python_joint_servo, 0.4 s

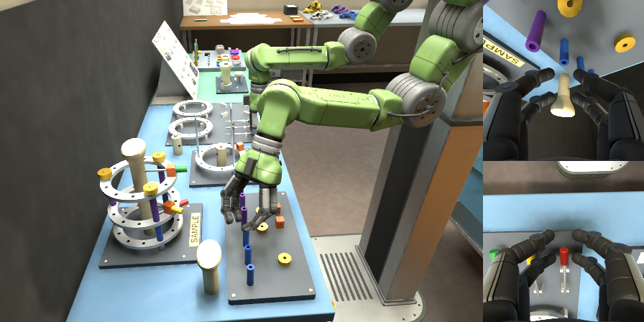R joints -4 -29 45 75 36 -111 -50, 387 -178 14, 0 0 -100, 0 100 0, 21, tips 18 -18 147, 18 19 146, -18 19 146, -18 -19 146. L joints 9 -19 32 88 9 -93 -21, 483 342 83, 33 38 -87, -76 65 -1, 23, tips 18 20 147, 18 -19 147, -18 -20 146, -18 20 146. Torso joints 823. Base. Camera 524 857 564, -6 -84 -54, -100 8 0
right.servo_j([-0.064, -0.507, 0.791, 1.310, 0.633, -1.944, -0.877])
right.gripper.move(0.021)
right.move_thumb(0.018, -0.018, 0.147)
right.move_index(0.018, 0.019, 0.146)
right.move_middle(-0.018, 0.019, 0.146)
right.move_ring(-0.018, -0.019, 0.146)
left.servo_j([0.155, -0.338, 0.562, 1.541, 0.151, -1.627, -0.367])
left.gripper.move(0.023)
left.move_thumb(0.018, 0.020, 0.147)
left.move_index(0.018, -0.019, 0.147)
left.move_middle(-0.018, -0.020, 0.146)
left.move_ring(-0.018, 0.020, 0.146)
torso.move(0.823)
base.move(0.000, 0.000, 0.000)

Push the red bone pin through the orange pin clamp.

right.servo_j([-0.065, -0.504, 0.786, 1.306, 0.628, -1.935, -0.881])
right.gripper.move(0.006)
right.move_thumb(0.018, -0.010, 0.147)
right.move_index(0.018, 0.011, 0.146)
right.move_middle(-0.018, 0.013, 0.146)
right.move_ring(-0.018, -0.011, 0.146)
left.move_middle(-0.018, -0.019, 0.146)
